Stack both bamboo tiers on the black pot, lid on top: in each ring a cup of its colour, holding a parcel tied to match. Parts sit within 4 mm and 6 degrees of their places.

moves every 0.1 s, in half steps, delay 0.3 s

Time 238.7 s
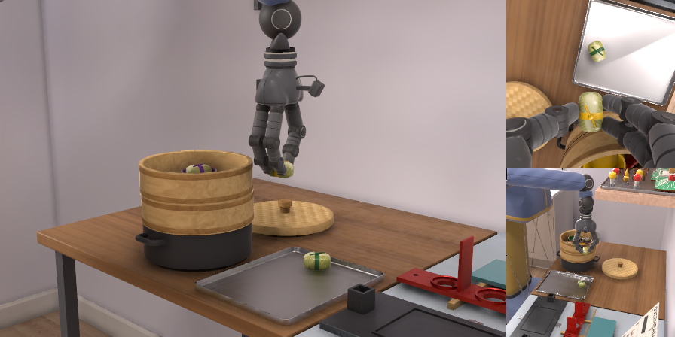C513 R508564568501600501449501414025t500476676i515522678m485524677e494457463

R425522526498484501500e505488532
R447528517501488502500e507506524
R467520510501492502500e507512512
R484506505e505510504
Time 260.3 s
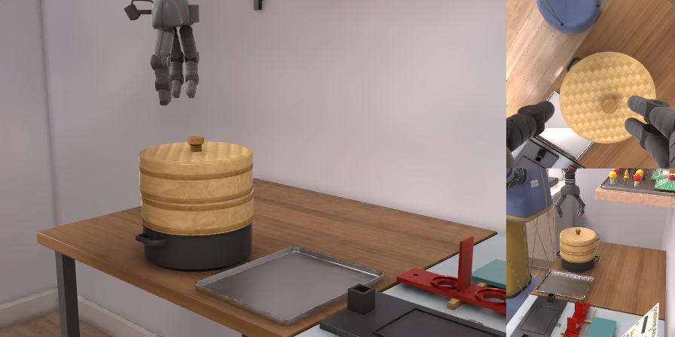C513 R463538567500600500519500598090t500443677i515556678m485555678e481427463

done
